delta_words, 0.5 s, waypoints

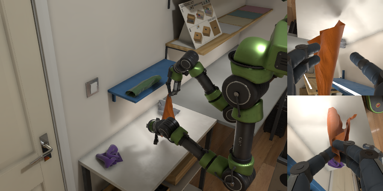R 155 746 1329, -15 99 -1, 53 7 -85, 0, tips 0 -5 146, 12 5 147, -12 7 147. L 96 887 1202, 20 63 75, -97 0 26, 49, tips 0 34 145, 12 -33 147, -12 -33 147. Camera 1093, 1 50 87, 100 -1 0

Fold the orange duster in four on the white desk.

R left 6 down 1 away 7 tipnear 1 cw 18 tipleft 6t500513494i500490495m500489495 L right 19 down 3 away 2 tipaway 2 ccw 10 tipright 1 close 2t500500500i500501500m500501500
